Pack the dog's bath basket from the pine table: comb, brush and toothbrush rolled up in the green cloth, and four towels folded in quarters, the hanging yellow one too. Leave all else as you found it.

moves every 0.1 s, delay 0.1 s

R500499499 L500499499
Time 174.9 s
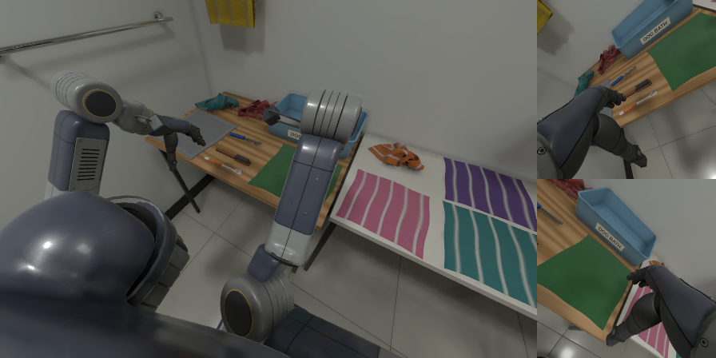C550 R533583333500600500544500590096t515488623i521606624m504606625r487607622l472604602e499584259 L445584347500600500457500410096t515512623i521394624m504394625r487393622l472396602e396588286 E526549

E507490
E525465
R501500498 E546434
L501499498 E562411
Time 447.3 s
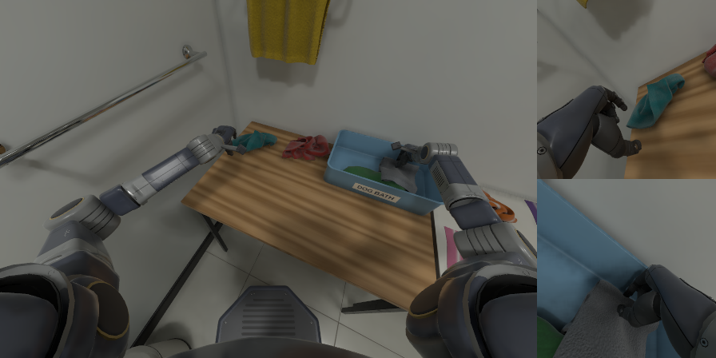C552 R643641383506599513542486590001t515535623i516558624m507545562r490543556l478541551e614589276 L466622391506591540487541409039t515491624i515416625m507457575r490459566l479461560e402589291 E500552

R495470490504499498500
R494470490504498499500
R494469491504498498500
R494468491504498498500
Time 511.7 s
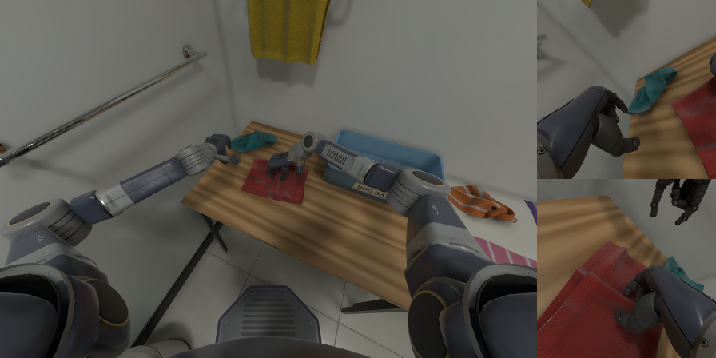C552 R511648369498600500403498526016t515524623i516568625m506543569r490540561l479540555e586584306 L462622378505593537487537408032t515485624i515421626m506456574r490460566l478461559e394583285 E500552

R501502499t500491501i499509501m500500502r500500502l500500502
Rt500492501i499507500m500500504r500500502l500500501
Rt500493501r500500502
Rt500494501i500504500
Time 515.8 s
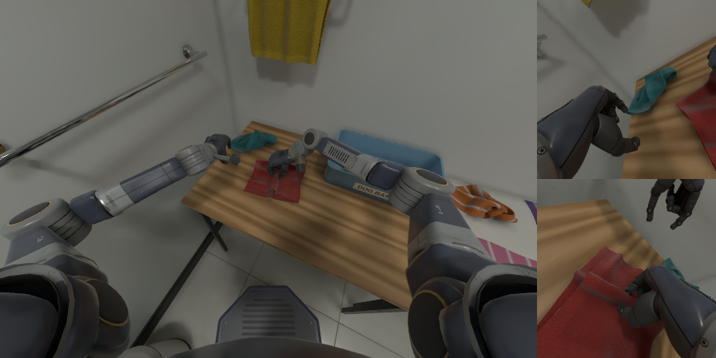C552 R511644369498600500403498526001t516536623i516560624m506545563r490543556l478542551e587582306 L462622378505593537487537408032t515485624i515421626m506456574r490460566l478461559e394583285 E500552

R500482499e502491502
R499481499e502491501
R500480499e502490502
R500478499e502489502
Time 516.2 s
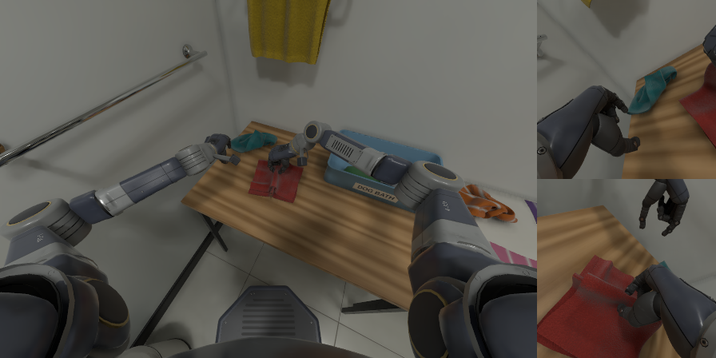C552 R511636369498600501403498526001t516536623i516560624m506545563r490543556l478542551e589578307 L462622378505593537487537408032t515485624i515421626m506456574r490460566l478461559e394583285 E500552

R501478499e502489502
R500485499
hold
hold
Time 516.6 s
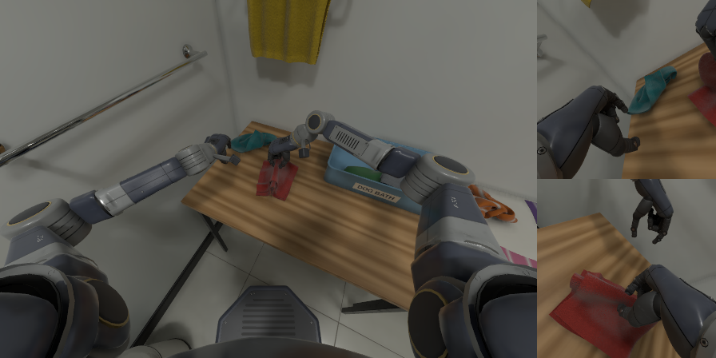C552 R511628369498600501403498526001t516536623i516560624m506545563r490543556l478542551e590573307 L462622378505593537487537408032t515485624i515421626m506456574r490460566l478461559e394583285 E500552

R501500499
hold
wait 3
R500486498501504501500
R501473496501508501500
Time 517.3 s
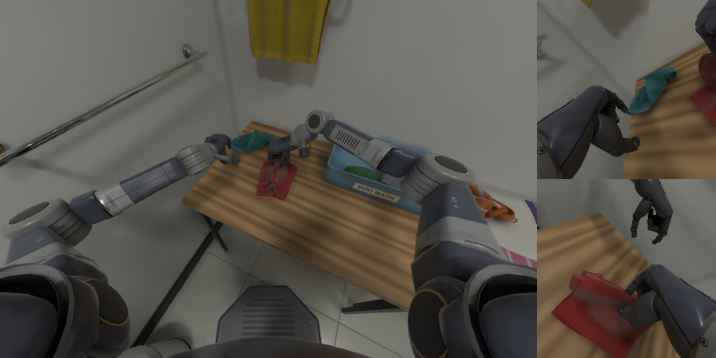C552 R511628369498600500403498526001t516536623i516560624m506545563r490543556l478542551e590573307 L462622378505593537487537408032t515485624i515421626m506456574r490460566l478461559e394583285 E500552

R503468495500510501500
R504471494500510501500e511480497
R504474494501510501500
R505478493500510501500
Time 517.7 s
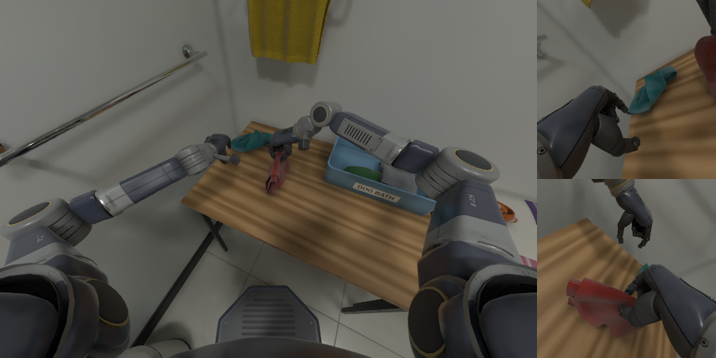C552 R512616367496600502408496539001t515536623i516560624m506545563r490543556l478542551e596566306 L462622378505593537487537408032t515485624i515421626m506456574r490460566l478461559e394583285 E500552

R506482493500510501500
R507487493500510500500
R508492491500512500500t502509497
R510495490500515500500
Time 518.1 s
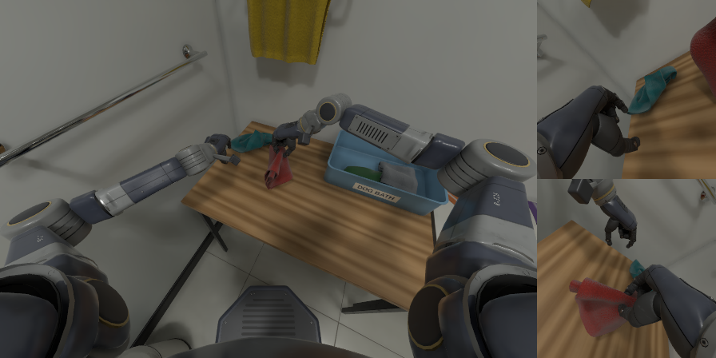C552 R515608365496600503415495552001t514536623i516560624m506545563r490543556l478542551e601560303 L462622378505593537487537408032t515485624i515421626m506456574r490460566l478461559e394583285 E500552

R514496487500516500500e514482488
R518496486500517500500e516480485
R521497484500517500500
R523497483500517500500
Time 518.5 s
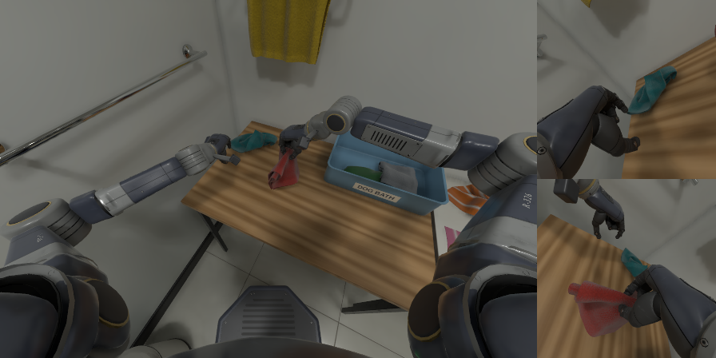C552 R521606360496600504430495571001t513537623i516560624m506545563r490543556l478542551e607552297 L462621378505593537487537408032t515485624i515421626m506456574r490460566l478461559e394583285 E500552

R525497483500517500500
R527498483500517500500
R527499483500517500500
R526499484499517500500e513491481
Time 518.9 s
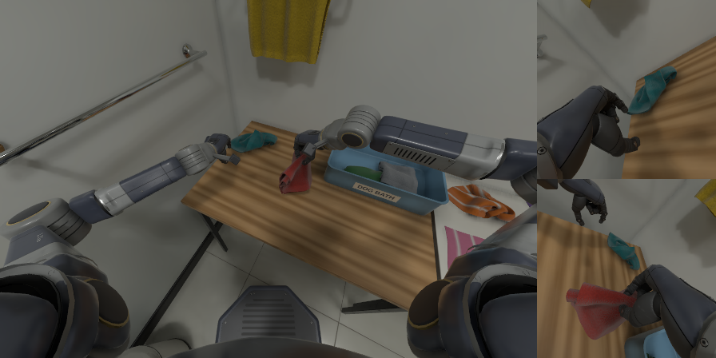C552 R532605353497600505450494586001t513537623i516560624m506545563r490543556l478542551e614547288 L462621378505593537487537408032t515485624i515421626m506456574r490460566l478461559e394583285 E500552

R526499485499517500500e510492483
R524499488500516500500e508494485
R514499493500509500500e504498492 L500500499
R504499497500503499500
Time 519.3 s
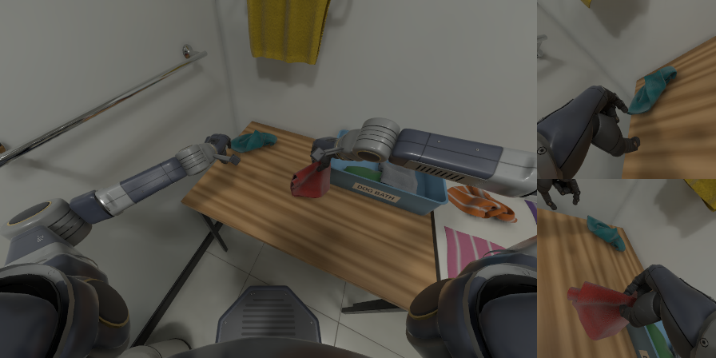C552 R543606347498600505473494596000t512537623i516560624m506545563r490543556l478542551e619545280 L462622378505593537487537408032t515485624i515421626m506456574r490460566l478461559e394583285 E500552

hold
hold
hold
hold
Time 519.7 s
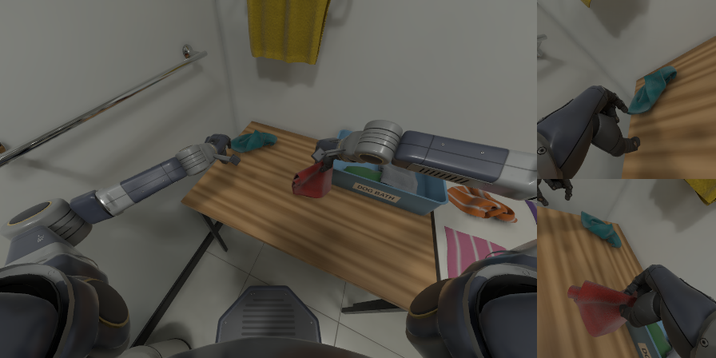C552 R544606346499600505476495597000t512537623i516560624m506545563r490543556l478542551e620545280 L462622378505593537487537408032t515485624i515421626m506456574r490460566l478461559e394583285 E500552

hold
hold
hold
hold
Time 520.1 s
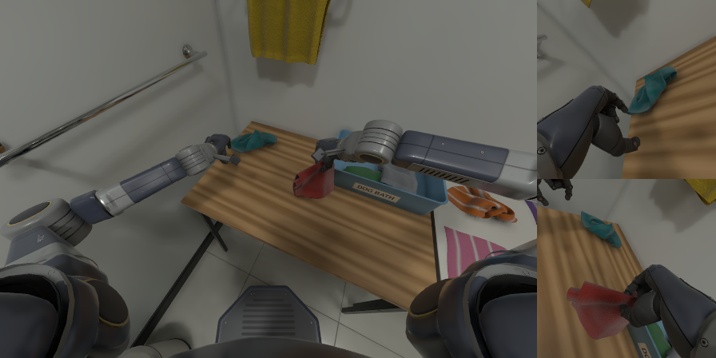C552 R544605346499600505476495597000t512537623i516560624m506545563r490543556l478542551e620545280 L462622378505593537487537408032t515485624i515421626m506456574r490460566l478461559e394583285 E500552

hold
hold
hold
hold
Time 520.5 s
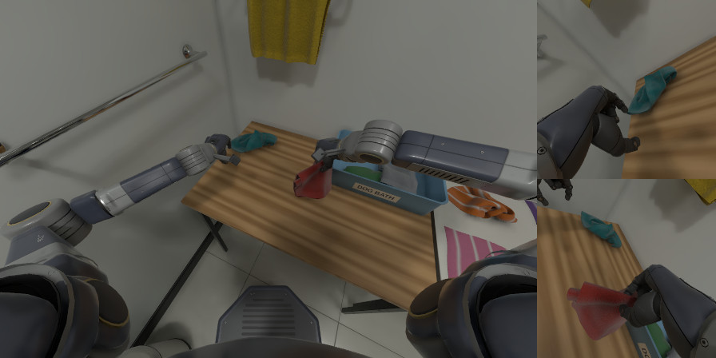C552 R544605346499600505476495597000t512537623i516560624m506545563r490543556l478542551e620545280 L462622378505593537487537408032t515485624i515421626m506456574r490460566l478461559e394583285 E500552

hold
hold
hold
hold
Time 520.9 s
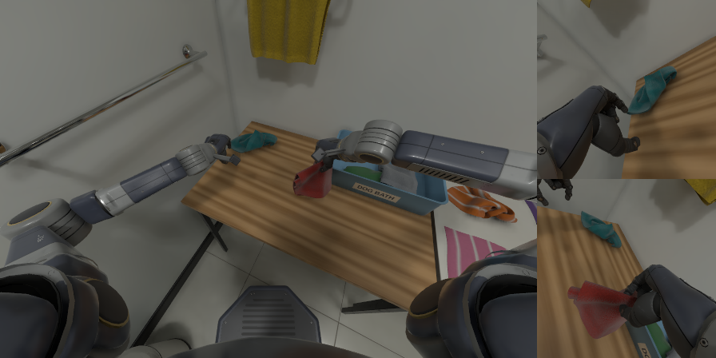C552 R544605346499600505476495597000t512537623i516560624m506545563r490543556l478542551e620545280 L462622378505593537487537408032t515485624i515421626m506456574r490460566l478461559e394583285 E500552

hold
hold
hold
hold
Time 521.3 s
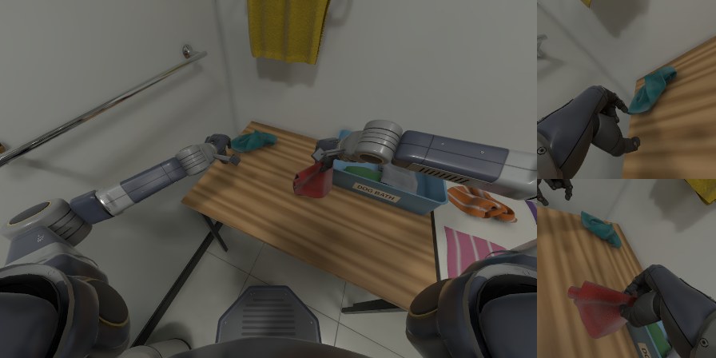C552 R544605346499600505476495597000t512537623i516560624m506545563r490543556l478542551e620545280 L462622378505593537487537408032t515485624i515421626m506456574r490460566l478461559e394583285 E500552

hold
hold
hold
hold
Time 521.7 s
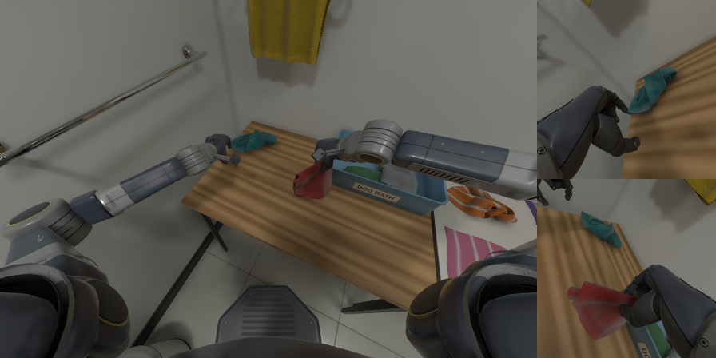C552 R544605346499600505476495597000t512537623i516560624m506545563r490543556l478542551e620545280 L462622378505593537487537408032t515485624i515421626m506456574r490460566l478461559e394583285 E500552

hold
hold
hold
hold
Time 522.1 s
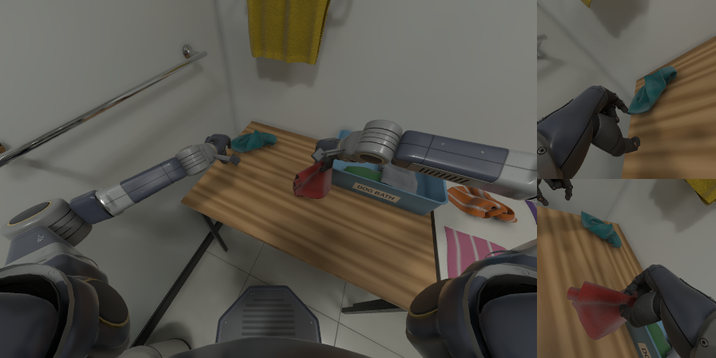C552 R544605346499600505476495597000t512537623i516560624m506545563r490543556l478542551e620545280 L462622378505593537487537408032t515485624i515421626m506456574r490460566l478461559e394583285 E500552

hold
hold
hold
hold
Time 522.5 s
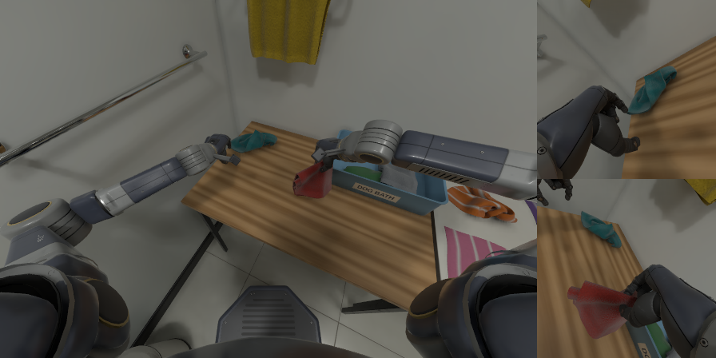C552 R544605346499600505476495597000t512537623i516560624m506545563r490543556l478542551e620545280 L462622378505593537487537408032t515485624i515421626m506456574r490460566l478461559e394583285 E500552

hold
hold
hold
hold
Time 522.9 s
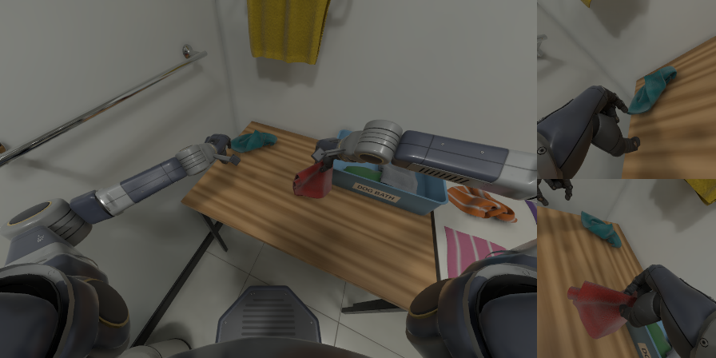C552 R544605346499600505476495597000t512537623i516560624m506545563r490543556l478542551e620545280 L462622378505593537487537408032t515485624i515421626m506456574r490460566l478461559e394583285 E500552

R511499495500506500500
R521500491500512500500
R526500490500514501500
R526500490499514501500e507498484
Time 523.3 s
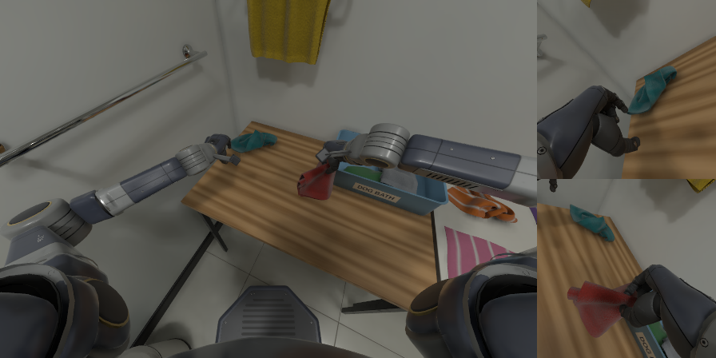C552 R550606344499600505487495599000t512537623i517560624m506545563r490543556l478542551e621545276 L462622378505593537487537408032t515485624i515421626m506456574r490460566l478461559e394583285 E500552

R526501489499514500500e505495485
R526501490500514499500
R526501490500515499500
R525501491500515500500
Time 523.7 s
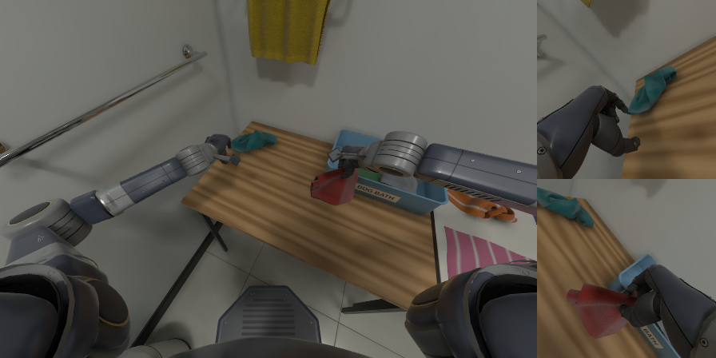C552 R562606340500600505508495600000t511537623i517559624m506545563r490543556l478542551e625544269 L462622378505593537487537408032t515485624i515421626m506456574r490460566l478461559e394583285 E500552

R522502491499514500500
R521502492499514500500e501496493
R519502494500514500500
R516503496500513499500
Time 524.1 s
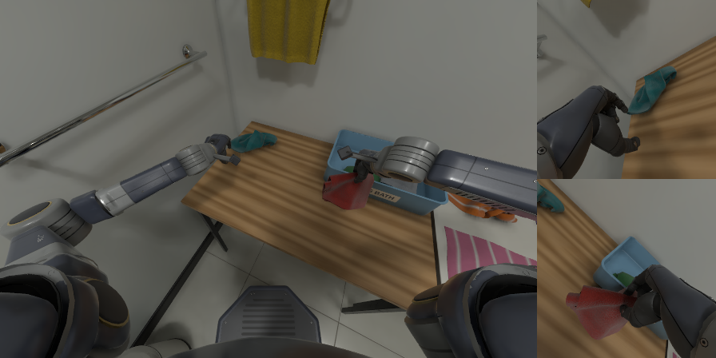C552 R572607337501600504530496595000t511537623i517559624m506545563r490543556l478542551e626544263 L462622378505593537487537408032t515485624i515421626m506456574r490460566l478461559e394583285 E500552

R516504502500509499500
R518504510
R520505521501502499500
R522507529502502499500e499506508
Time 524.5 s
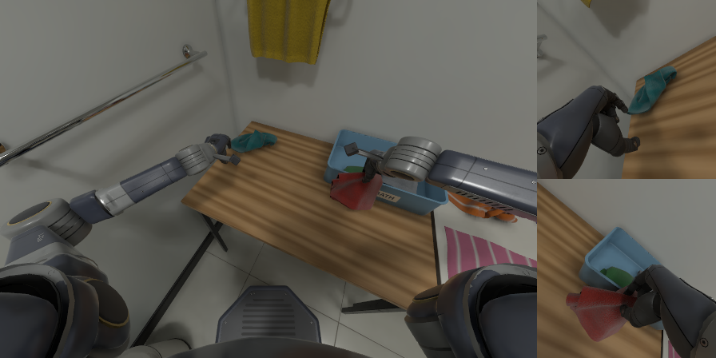C552 R579609340502600504540496591000t511537623i517559624m506545563r490543556l478542551e627545262 L462622378505593537487537408032t515485624i515421626m506456574r490460566l478461559e394583285 E500552

R520507532e498506511
R518506532502501499500e496507515
R515505530502501499500e496507515
R512504527502500499500e496507514
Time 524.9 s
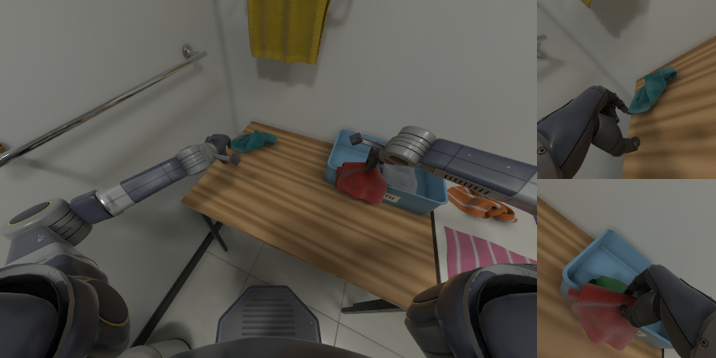C552 R588613354503600506542493590000t511537623i517559624m506545563r490543556l478542551e626548266 L462622378505593537487537408032t515485624i515421626m506456574r490460566l478461559e394584285 E500552

R510504526502500499500e495507515
R510504526e495508515
R510505525502500499500e495509514
R510506523503500499500e494507514
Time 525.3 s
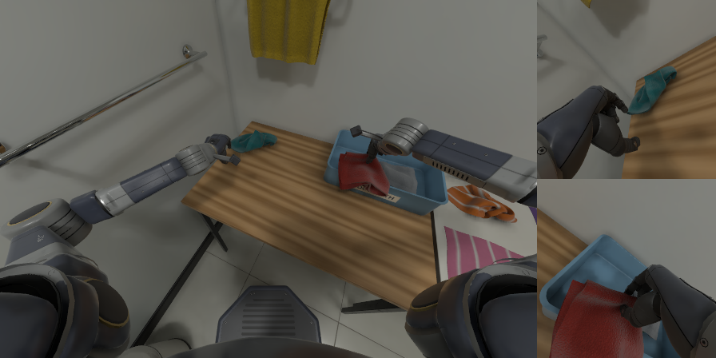C552 R593615366504600508542492590000t511537623i517560624m506545563r490543556l478542551e624551273 L462622378505593537487537408032t515485624i515421626m506456574r490460566l478461559e394584285 E500552

R510507522e494506513
R508508521502500499500
R508509521
R508511520502501500500
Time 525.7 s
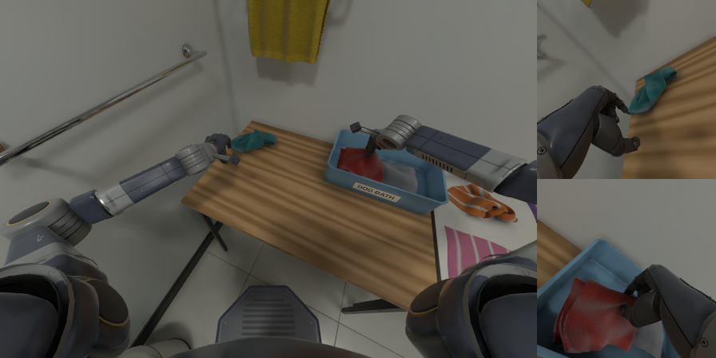C552 R597618376505599510542489590000t511537623i517559624m506545563r490543556l478542551e621553278 L462621378505593537487537408032t515485624i515421626m506456574r490460566l478461559e394583285 E500552

R508512519502501499500
R507513518502500499500
R507513517e491509513
R507514517e490508514
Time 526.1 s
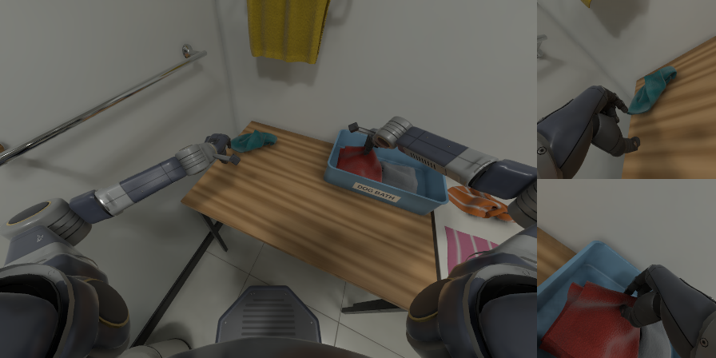C552 R601625385506599512542487590000t511537623i517559624m506545563r490543556l478542551e618559283 L462621378505593537487537408032t515485624i515421626m506456574r490460566l478461559e394583285 E500552

R507515516
R506516515
R506514514
R505513512
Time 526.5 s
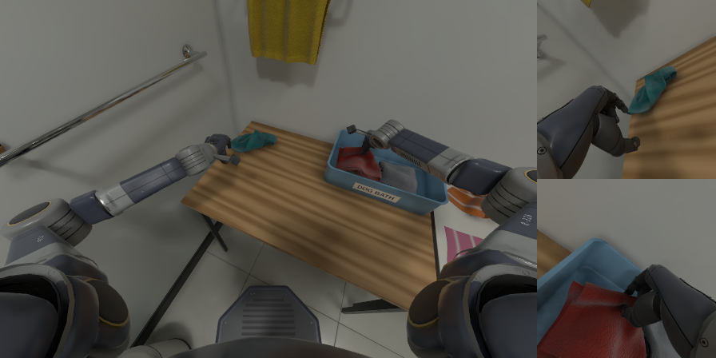C552 R604632393506599512542487590000t511537623i517560624m506545563r490543556l478542551e614563289 L462622378505593537487537408032t515485624i515421626m506456574r490460566l478461559e394583285 E500552

R504511510
R504510509
R504509508
R503509506
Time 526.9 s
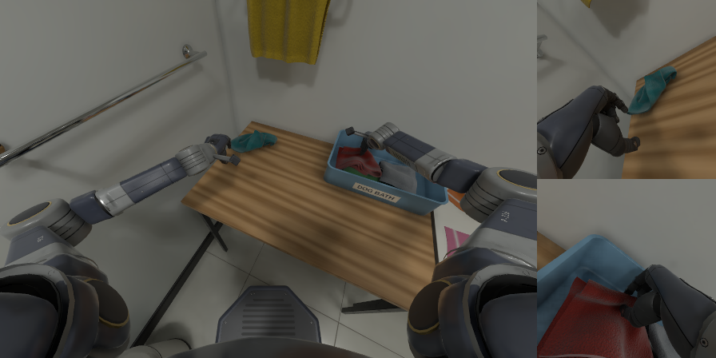C552 R606637397506599512542487590000t511537623i517560624m506545563r490543556l478542551e610568293 L462622378505593537487537408032t515485624i515421626m506456574r490460566l478461559e394583285 E500552

R502507505
R501506503501500500500
R501503501
hold
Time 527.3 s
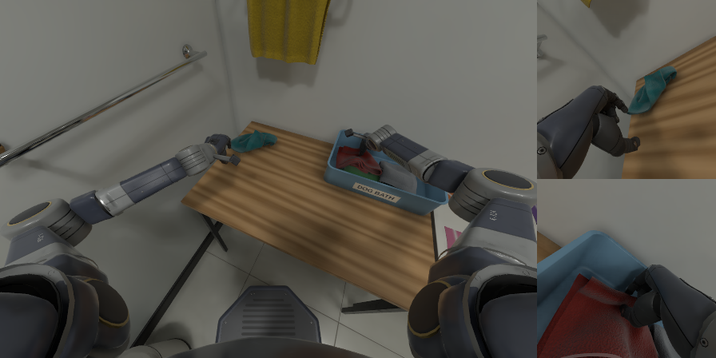C552 R607641400506599513542486590000t511537623i517560624m506545563r490543556l478542551e608570295 L462622378505593537487537408032t515485624i515421626m506456574r490460566l478461559e394583285 E500552

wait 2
R499501499
R499502498
Rt504504499i500495498m500500502r500499502l500499501
R500501498t504496501i499502500m500499504r500497506l501499503
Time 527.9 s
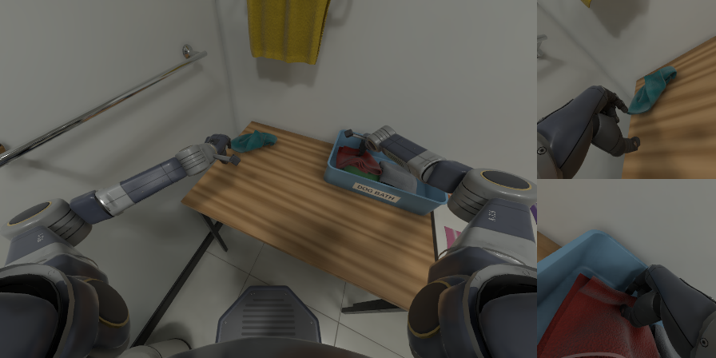C552 R607641400506599513542486590000t511537622i517560624m506545563r490543556l478542551e607571295 L462622378505593537487537408032t515485624i515421626m506456574r490460566l478461559e394583285 E500552

R499501498t504489502i499507501m500499509r500498506l501498507
R499500497t504489502i499506501m500499506r500499505l500499504e500497500
Rt503486501i499508501
R499499497501500499500i500504501m500500502r500500502l500500502
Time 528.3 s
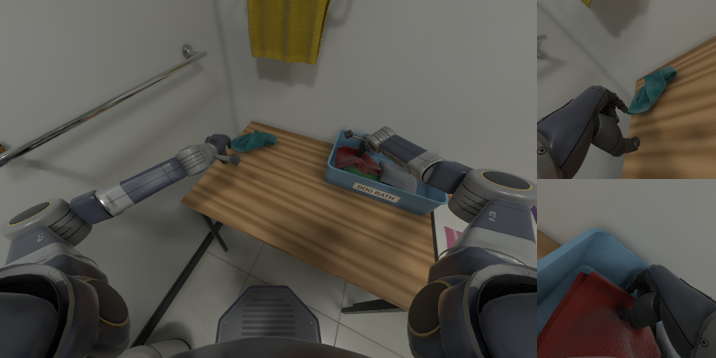C552 R607642399506599513542486590009t515531624i515566625m506543570r490541562l479539556e608570295 L462622378505593537487537408032t515485624i515421626m506456574r490460566l478461559e394583285 E500552

Rt501487500i500505500m500500502r500500502
R499499497t500490500m500500502r500500502
Rt500488500i500504499m500500502r500500502l500500501
R499499498501500500500i500503500m500500502
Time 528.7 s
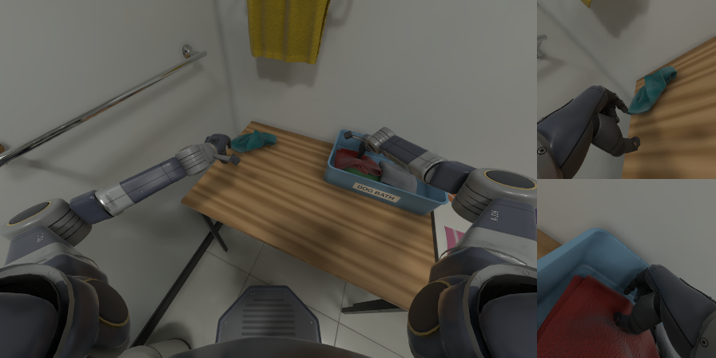C552 R606641399507599514542485590024t516519624i515572626m506543572r490541565l478539558e608570294 L462621378505593537487537408032t515485624i515421626m506456574r490460566l478461559e394583285 E500552

R499499498l501500501
hold
Rt500499501
Rt499500501
R500498499i500498500
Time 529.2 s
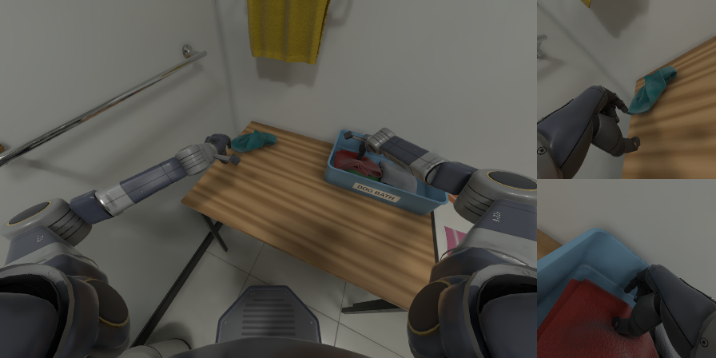C552 R606641398506599514542484590031t516513624i515575626m506543574r490541566l479539559e609570294 L462621378505593537487537408032t515485624i515421626m506456574r490460566l478461559e394583285 E500552

R500490498t499506500i500493499m500500499r500500499l500500499
R501482498t500503500i500502500m499500500r500499500l500499500
R500478498t500503500
R500478497t500499500m500500501l500500501
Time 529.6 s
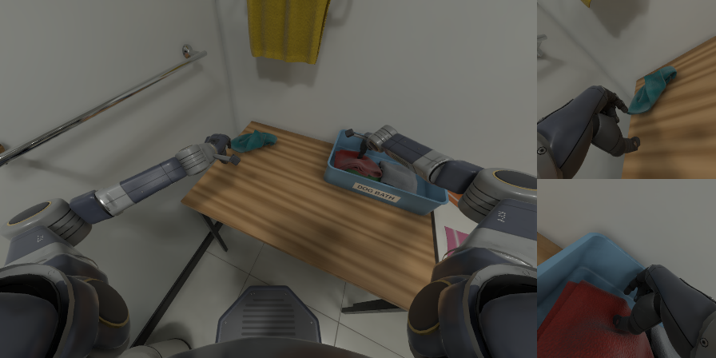C552 R606637398506599514542484590026t515517625i515572625m506543574r490541565l479539559e610568293 L462622378505593537487537408032t515485624i515421626m506456574r490460566l478461559e394583285 E500552

R500479496e504488497
R502481495e504487497
R504483494499499500500
R506484492499498501500
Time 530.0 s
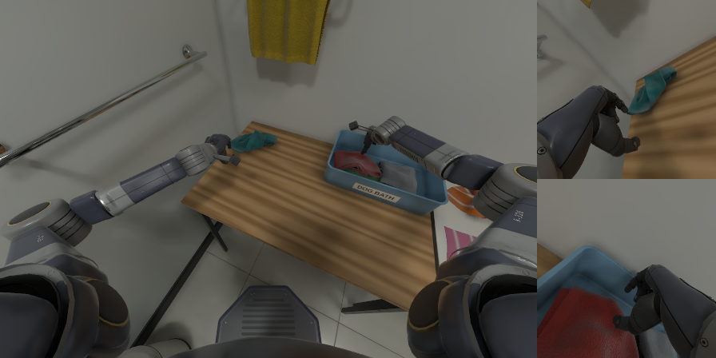C552 R607629397507599514542484589029t515516625i515577626m506543574r490540566l479539560e612563291 L462622378505593537487537408032t515485624i515421626m506456574r490460566l478461559e394584285 E500552

R509484489499497501500
R513485486498497500500
R516486483498497501500
R519487480498497501500
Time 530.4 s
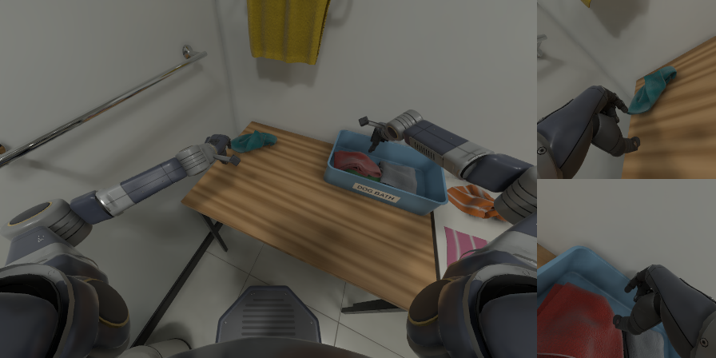C552 R611622392506599512538486591029t515516625i515577626m506543574r490540566l479539560e616560286 L462622378505593537487537408032t515485624i515421626m506456574r490460566l478461559e394584285 E500552

R522487478499497501500
R521489479499497501500e511494481
R513494487
R504498495
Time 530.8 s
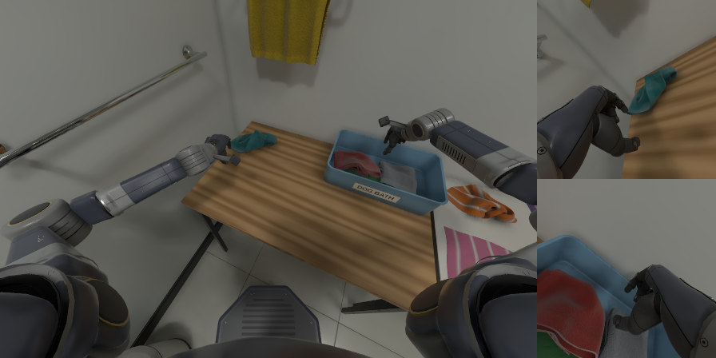C552 R620618384503599511534489593029t515516625i515577626m506543574r490540566l479539560e622557276 L462622378505593537487537408032t515485624i515421626m506456574r490460566l478461559e394584285 E500552

hold
hold
L499499499
R497499500 L497499498 B500500499
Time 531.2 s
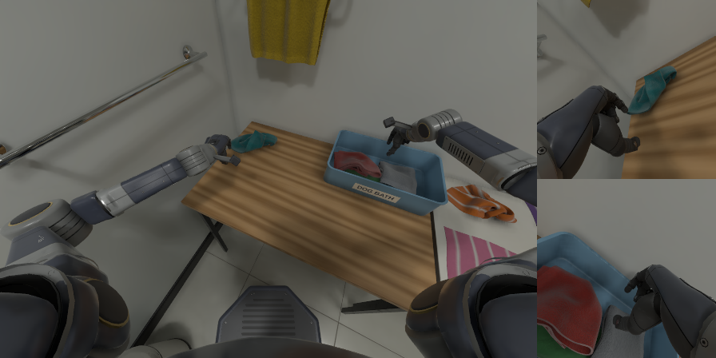C552 R621617383503599510534489593029t515516625i515577626m506543574r490540566l479539560e623557275 L462622378505593537487537408032t515485624i515421626m506456574r490460566l478461559e394584285 E500552

R494499501500499500500 L494499496500499500500 B501499497
R491499501 L491499495 B502498495
R488499502500498500500 L489500494500498500500 B503497492
R485499504 L486500493500498500500 B504496490
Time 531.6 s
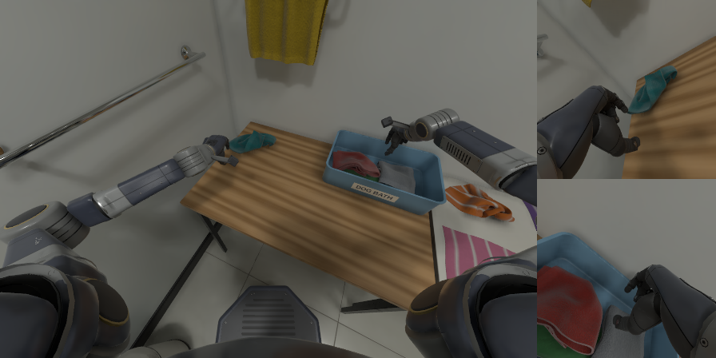C552 R619617383503599510533489594029t515516625i515577626m506543574r490540566l479539560e622557276 L460622377505593537488537408032t515485624i515421626m506456574r490460566l478461559e393584283 E500552

R482499504500498500500 L483500491500498500500 B505495488
R478499505500497500500e495497510 L480499489500497500500e489499485 B506495487
R476499505500496500500 L478499487500497500500e489498483 B506494485
R473499505500496500500 L475499486500497500500e489499479 B506493483
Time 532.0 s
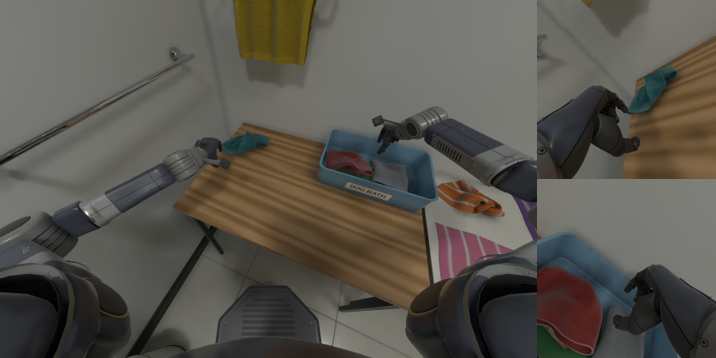C552 R611617386503599510530490595029t515516625i515577626m506543574r490540566l479539560e621556279 L453622373503593537492537408032t515485624i515421626m506456574r490460566l478461559e389584277 E500552

R471499505500497500500 L474499485500496500500e489499477 B507493481
R470500505500496500500 L473500483500496500500e489498475 B508493480
R468500505500496500500 L471500482500496500500e489498472 B508492479
R465499505500496500500 L469500481500495500500e490497470 B508491478
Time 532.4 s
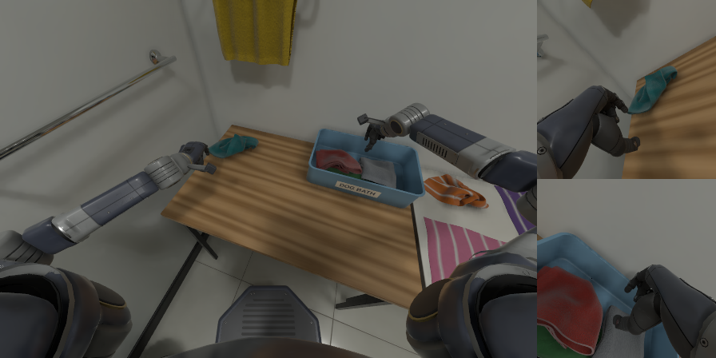C552 R599617388502599510524490596029t515516625i515577626m506543574r490540566l479539560e618555284 L441622367501593538497538407032t515485624i515421626m506456574r490460566l478461559e384583267 E500552

R465499504500495500500 L469499479500495500500 B509491477
R465499503500495500500 L470499478500495500500 B509491477
R464500503500495500500 L470500478500495500500 B509491477
R463499503501495500500e487501516 L469500478500496500500 B509491477
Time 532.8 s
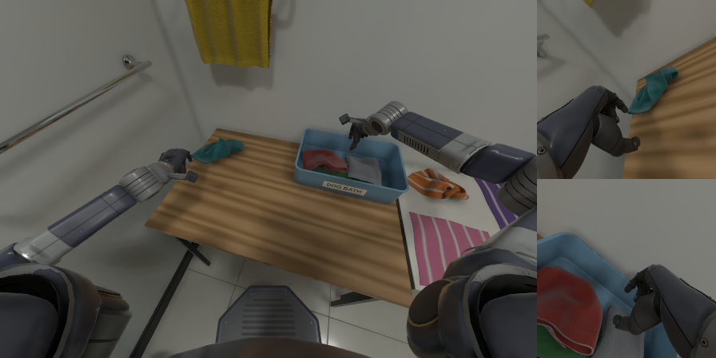C552 R584617391502599510518490598029t515516625i515577626m506543574r490540566l479539560e614555290 L428622358499593538504538408032t515485624i515421626m506456574r490460566l478461559e380583252 E500552

R463499502501495500500e486498516 L470499477500496500500 B509491476
R464499501500495500500e486498515 L471500476499495500500 B509491477
R466499500500496500500e487501513 L473499476499495500500 B508491477
R467499500500496500500e486502514 L474499477500496500500 B508492478
